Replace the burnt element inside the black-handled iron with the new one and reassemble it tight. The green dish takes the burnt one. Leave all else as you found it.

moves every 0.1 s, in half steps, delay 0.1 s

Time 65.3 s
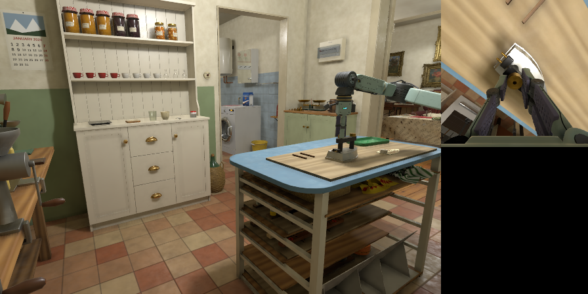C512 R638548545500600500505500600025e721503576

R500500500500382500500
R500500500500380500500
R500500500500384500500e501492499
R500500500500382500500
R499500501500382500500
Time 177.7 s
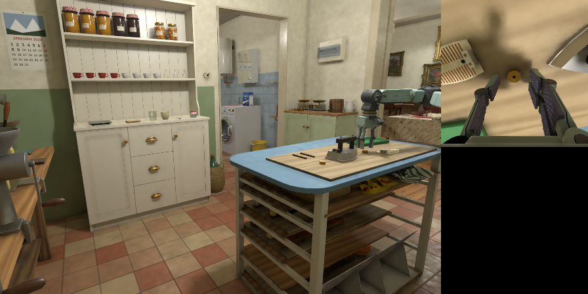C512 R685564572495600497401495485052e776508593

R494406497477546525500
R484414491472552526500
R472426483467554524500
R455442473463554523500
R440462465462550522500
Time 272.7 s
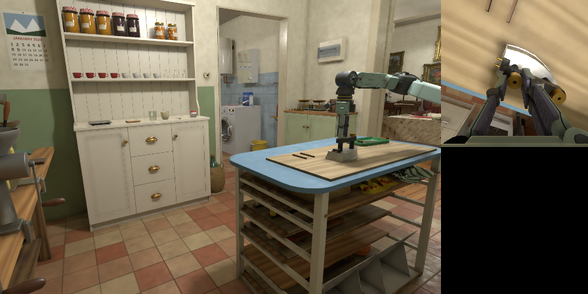C512 R639547544500600500574500567025e723492575

R500504503500618500500e501504501
R500504503499620501500e503496500
R500504503501618501500e503502503
R501504501501616501500
R501504501500610500500e504490498
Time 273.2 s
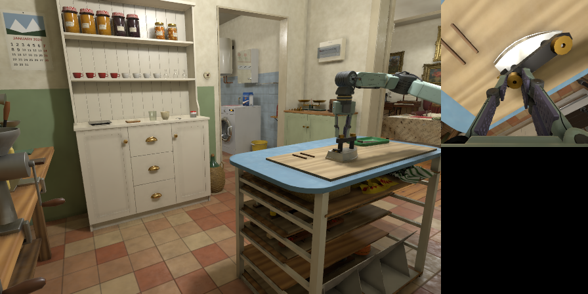C512 R639548544500600500593500464025e723491575

R501504501500568500500
R501504501500526500500
hold
hold
R501502501500492500512
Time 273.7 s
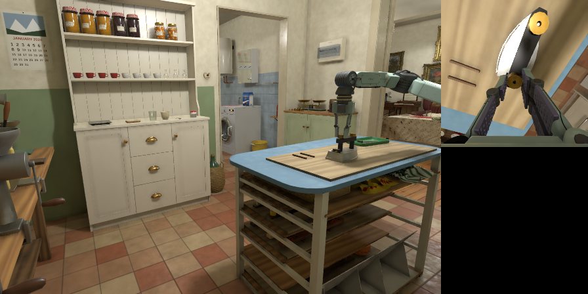C512 R639548544500600500579500438025e724490574

R501502501500476500500
R500500500500440500500
R499498499500404500500
R500500500500390500500
R500500500500386500500
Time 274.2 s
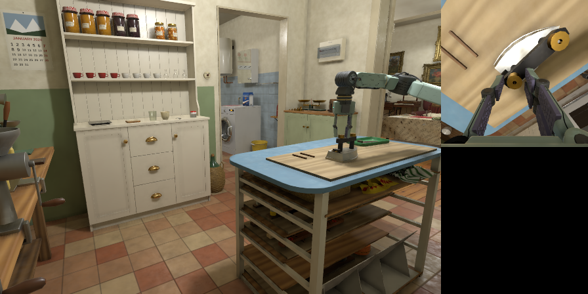C512 R639548545500600500599500488037e723493575

R500500500500386500500
R500500500500384500500
R500500500501386499500
R500500500501388499500
R499500499500384500500
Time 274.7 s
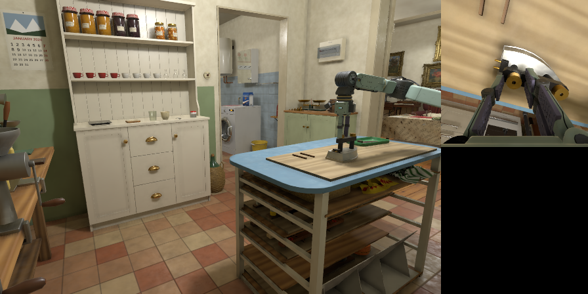C512 R639548545500600500549500587037e722500577

R500502500500386500500
R500502500500386500500e496524504
R500500500500388500500
R500500500500386500500e500498500
R500500500501388499500e503486497
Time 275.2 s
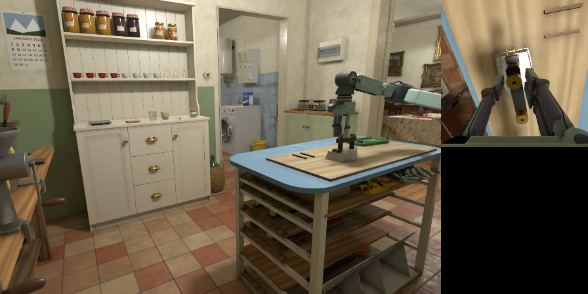C512 R639548545500600500455500589037e721504578

R500498500501388499500
R500500500500386500500
R500502500500388500500
R500500500500386500500e503492500
R500500500500388500500
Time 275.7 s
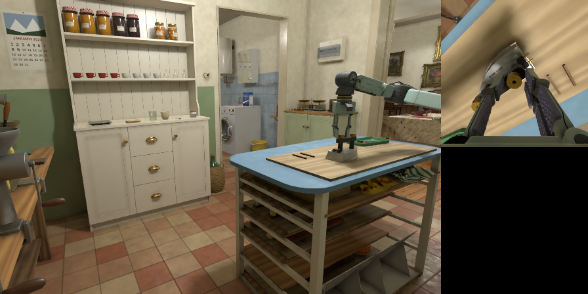C512 R639548545500600500400500493037e721504578

R501500501501386499500
R500502500501386499500
R499500499500386500500e500488497
R500498500500388500500
R501498501501392499500
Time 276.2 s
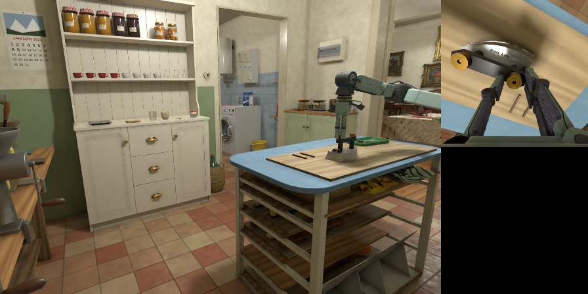C512 R639547545500600500459500409037e721503578

R500502500500422500500
R499502499500452500500
R500500500500478500500
hold
hold
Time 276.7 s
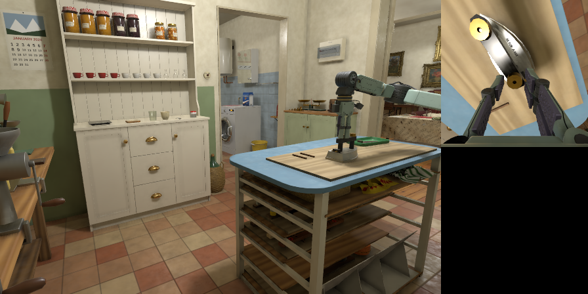C512 R639548545499600500499500400037e721505578

hold
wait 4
R500502500500510500481
R501502499500526500500
R501500499500562500500e504484498
R500500500500596500500
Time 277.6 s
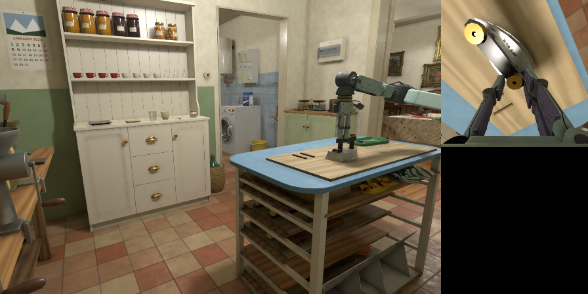C512 R639548544500600500476500403027e721504578

R500498500500614500500
R500498500499616501500
R500498500499614501500
R500498500500614500491
R500498500500616500500
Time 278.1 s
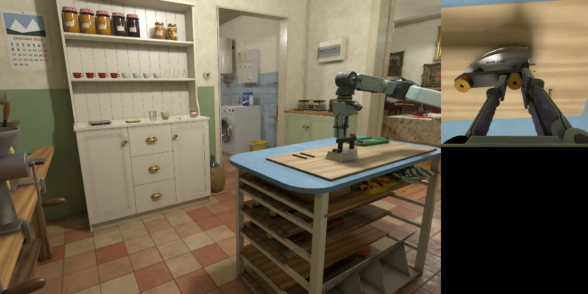C512 R639548544500600500403500476025e722498577

R500498500500616503500
R500498500501614501500
R500498500500614500500
R500498500499616501500
R500498500501616501500e503496500
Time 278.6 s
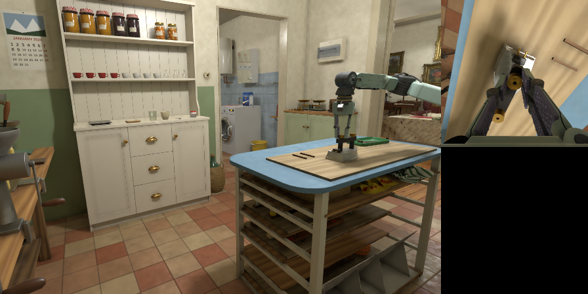C512 R639548544500600500434500575025e723492575

R500498500500616500500
R500498500500614500500e503492497
R501498501501614501500e500502500
R501498501500618500500
R501498501500614500500e501500501
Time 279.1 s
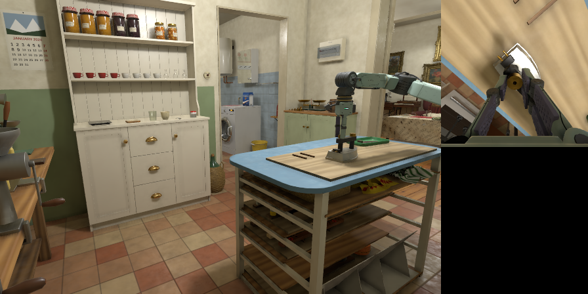C512 R639548544500600500536500593025e723492575

R501498501500616500500e500504503
R501498501500614500500
R501498501500618500500e500502500
R501498501501618501500e501502501
R501498501500616500500e503496500
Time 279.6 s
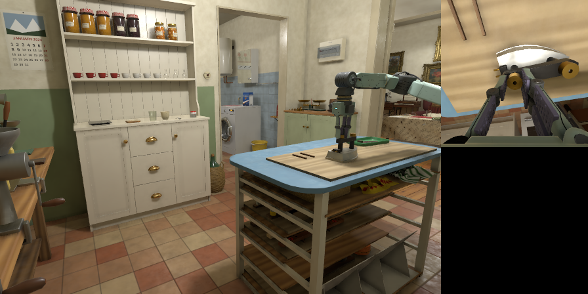C512 R639548545500600500600500509025e723492575

R501498499499614501500e500506503
R501498499501610501500
R501498499500580500500
R500498500500546500500
R500498500500522500500
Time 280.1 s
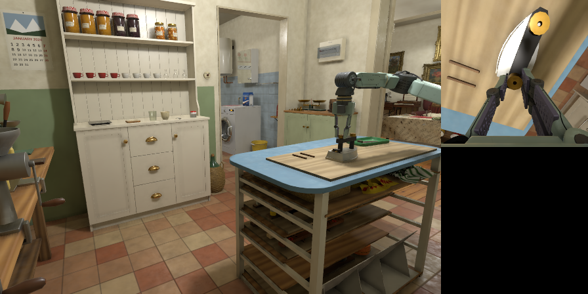C512 R639548545500600500574500433025e723491575

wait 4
R501498499
R501496499
hold
hold
R501496499500490500512
R501496499500474500500
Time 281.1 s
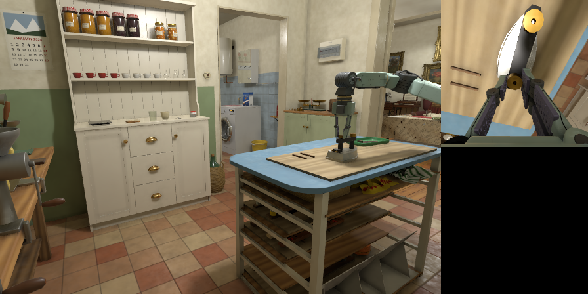C512 R639548545500600500574500433025e724491574

R501496499500438500500
R500502500500402500500e496528510
R499502501500388500500
R499502501500386500500
R500500500501386499500
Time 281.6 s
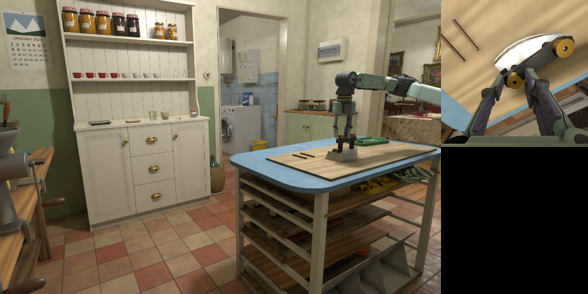C512 R639548545500600500600500502037e723495576

R500500500501386499500
R500500500500386500500
R500500500500382500500
R500500500501384499500
R501500499501384499500
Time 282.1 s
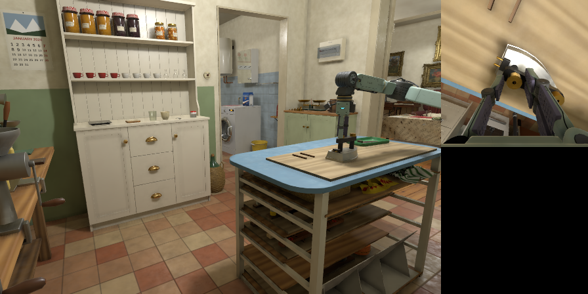C512 R639548545500600500535500594037e721501577

R500500500500384500500
R500500500500386500500
R500500500500384500500e500496500
R500500500501382499500
R500500500501384499500
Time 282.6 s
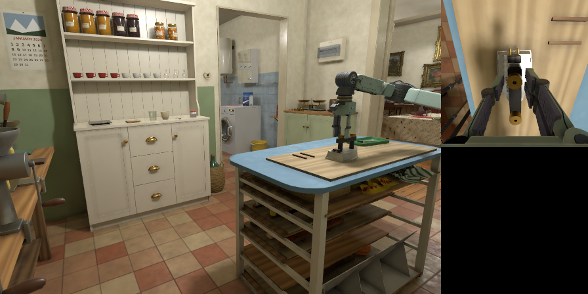C512 R639548545500600500441499581037e721503578

R500502500499384499500
R500500500500386500500e506488500
R500500500500384500500
R500498500501384499500
R500500500501386499500
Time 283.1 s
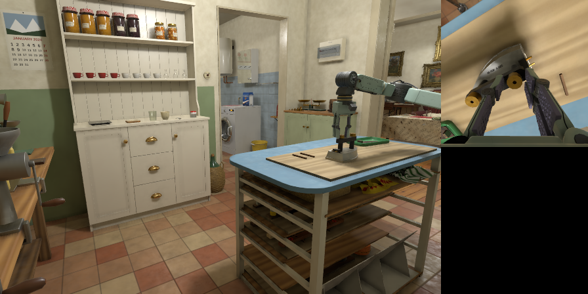C512 R639548544500600500401500484037e721503578

R500500500500384500500e503492500
R500500500500384500500e504484498
R500500500500384500500
R500502500501390499500
R500500500501418499500
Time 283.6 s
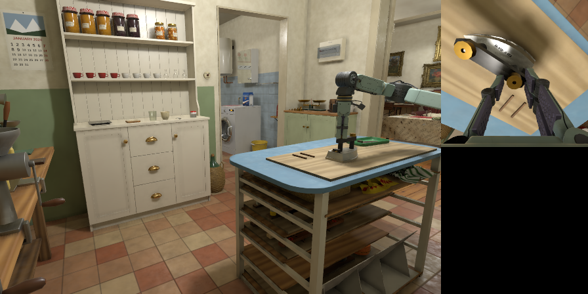C512 R639548544500600500478500402037e721504578

R500498500500452500500
R500500500500480500500
hold
hold
hold
hold
